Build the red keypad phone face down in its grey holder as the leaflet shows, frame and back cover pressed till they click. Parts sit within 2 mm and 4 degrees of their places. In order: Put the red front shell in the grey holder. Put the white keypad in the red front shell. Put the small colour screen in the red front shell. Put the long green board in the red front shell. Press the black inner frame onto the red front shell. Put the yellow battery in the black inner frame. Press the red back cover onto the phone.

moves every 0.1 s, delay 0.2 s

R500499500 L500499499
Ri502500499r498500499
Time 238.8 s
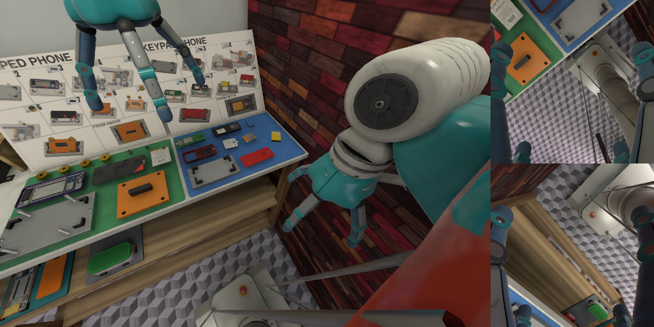C550 R536569284501600500415501448126t500427623i572500623m500572623r428500623e571539225 L468528309500600500585500552126t500573623i573500623m500427623r427500623e416471258

Ri509500496r491500496
Ri512500494r488500494
Ri519500488r481500488
Ri515500490r485500490
Ri511500492r489500492
Ri506500495r494500495
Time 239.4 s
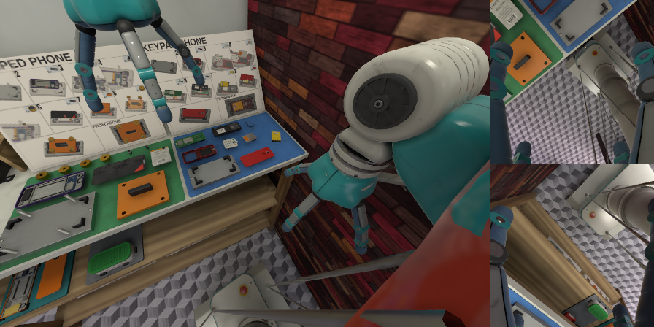C550 R536569284501600500415501448126t500427623i590500613m500572623r410500613e571539225 L468528309500600500585500552126t500573623i573500623m500427623r427500623e416471258

hold
Rt500501500m500499500
R499499500t500509500m500491500
R498499501t500512500m500488500e503502506
R498499502t500511500m500489500e503503507
R499499501t500508499m500490499e501501504
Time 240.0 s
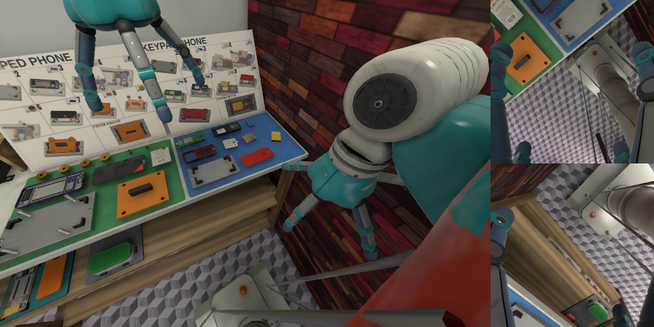C550 R536569284501600500415501448120t500433624i596500609m500567624r404500609e572539226 L468528309500600500585500552126t500573623i573500623m500427623r427500623e416471258

Rt500506500m500489500
Rt500505500m500489500
Rt500506500m500488500
Rt500507500m500489500 L501499500
Rt500508500m500489500
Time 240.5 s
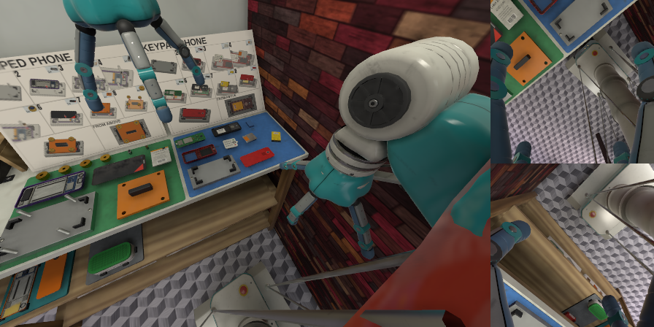C550 R535570284501600500415501448091t500445623i596500609m500550623r404500609e572540227 L468528309500600500585500552126t500573623i573500623m500427623r427500623e416471258

R501498500t500508500m500488500
Rt500508500m500495500e497499498
Rt500507500m500494500
R500498499t500511500m500496500
Rt500505499i500500501m500490498r500500501
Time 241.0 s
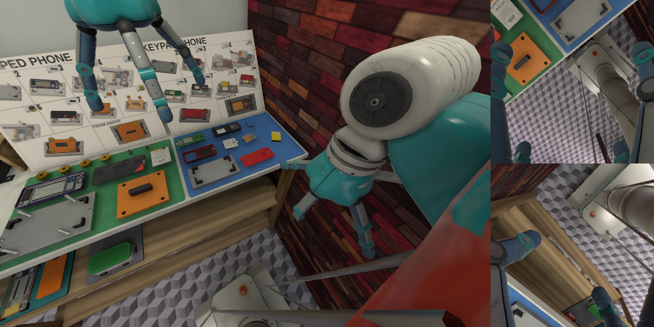C550 R536569284501600500415501448065t500457623i596500609m500536624r404500609e571539226 L468528309500600500585500552126t500573623i573500623m500427623r427500623e417471258

Rt500501500m500498500
Rt500503499m500496499 B498500502
Rt500518495i498500502m500479492r502500502 B490500512
Rt500504500i501500499m500502500r499500499 B477499530
Ri502500498r498500498 L502497495 B465499546
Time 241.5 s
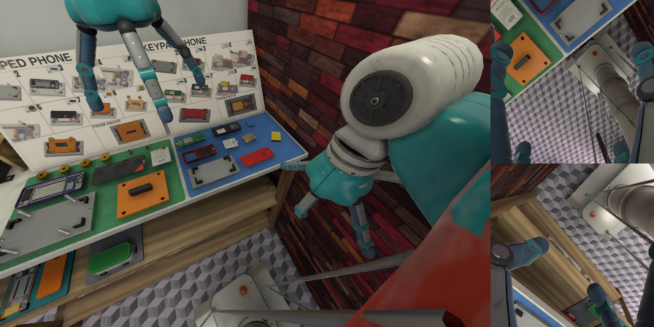C550 R536569284501600500415501448050t500465623i595500610m500529623r405500610e572539226 L468528309500600500585500552126t500573623i573500623m500427623r427500623e417471256

R502498495 B456500556
R501499498 L501497497 B451501565
B452502571
B458502571
L499500501 B467502563
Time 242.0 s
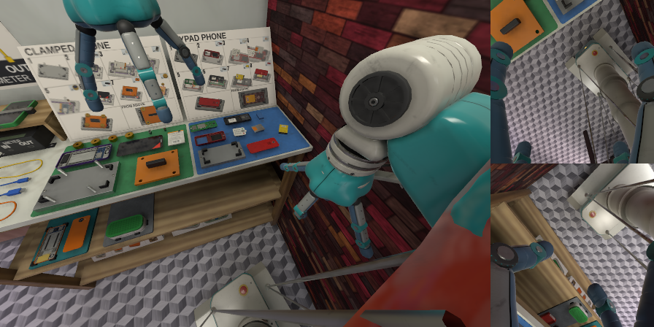C550 R535569284501600500415501448050t500468623i594500610m500531623r406500610e572540226 L468528309500600500585500552126t500573623i573500623m500427623r427500623e416471254

B480503548
B494503535
B507502528
L499500503 B517502530
B526502537
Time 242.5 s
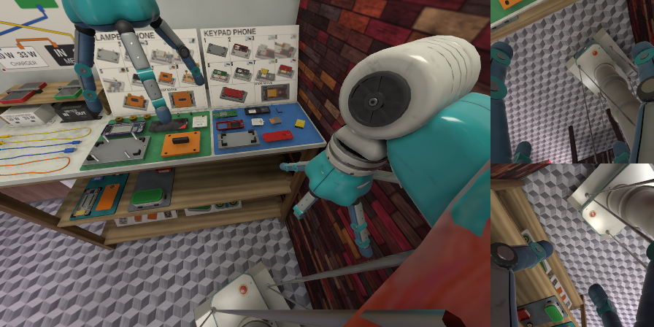C550 R535569284501600500415501448050t500468623i594500610m500532623r406500610e570540229 L468528309500600500585500552126t500573623i573500623m500427623r427500623e415471258

B534502543
B540503549
B543503558
B544504562
L500499499 B542505557
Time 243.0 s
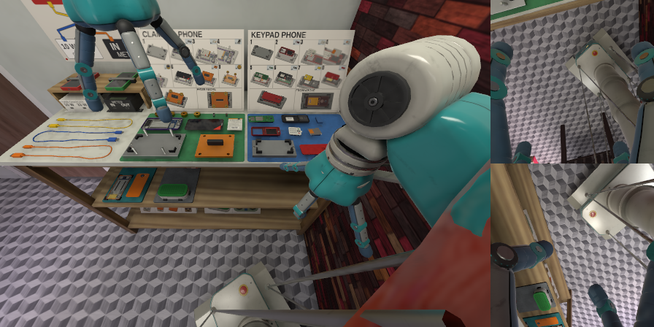C550 R535569284501600500415501448050t500468623i594500610m500532623r406500610e570540231 L468528309500600500585500552126t500573623i573500623m500427623r427500623e414471257

B537507543
B532508529
L502498499 B524510514
R502499498 B515511499
hold
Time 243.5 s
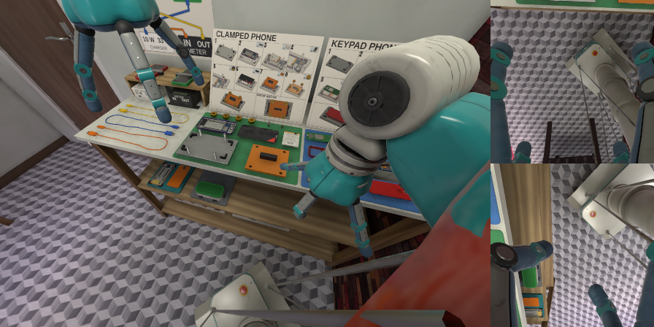C550 R535569284501600500415501448050t500468623i594500610m500532623r406500610e571540228 L468528309500600500585500552126t500573623i573500623m500427623r427500623e416471258

L503497496
hold
hold
hold
B500500500
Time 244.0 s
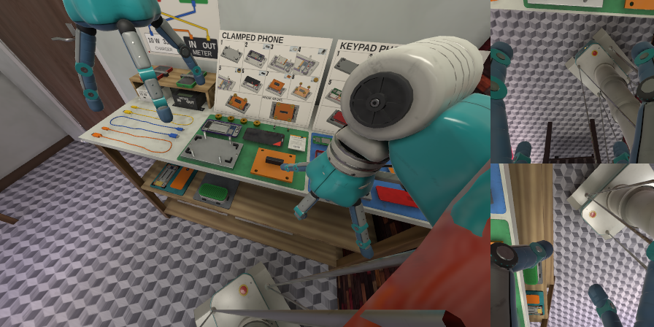C550 R535569284501600500415501448050t500468623i594500610m500532623r406500610e571539227 L468528309500600500585500552126t500573623i573500623m500427623r427500623e416471259

R502500500500502500500
R504502501500505499500e502501503
R505505505500509499500e505502506
R506507510500513499500e506503509 L500499500
R509509513500517498500e506504512
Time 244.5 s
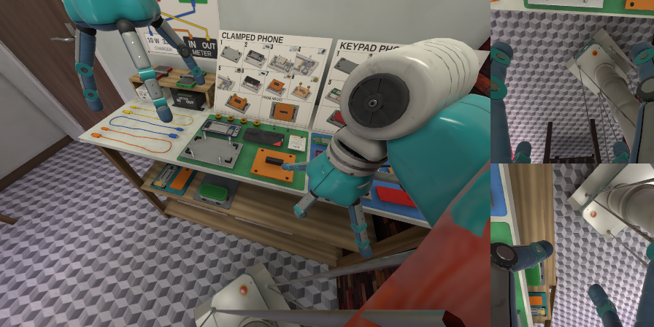C550 R536570285502600500412501453050t500468623i594500610m500532623r406500610e572540228 L468528309500600500585500552126t500573623i573500623m500427623r427500623e416471258

R513511515500521497500e508504514
R515512517500524497500e509504516
R517513521500528497500e510504518
R518514524501531497500e510504520
R521513526502534497500e511504521
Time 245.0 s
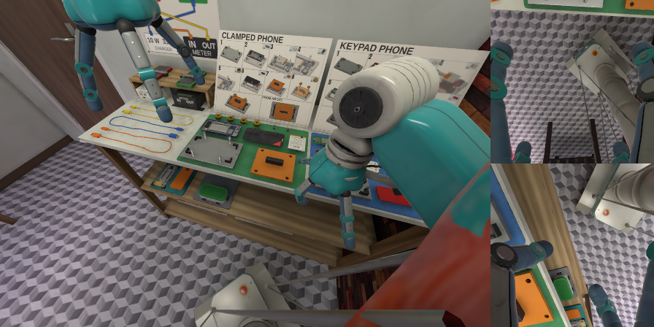C550 R543577293506600498401506490050t500468623i594500610m500532623r406500610e577542236 L468528309500600500585500552126t500573623i573500623m500427623r427500623e416471258

R523511528502536498500e512503523
R524509531502538498500e512502525
R524507532503539498500e511501525
R525505532503540499500e511500524
R525502532503540500500e511500524
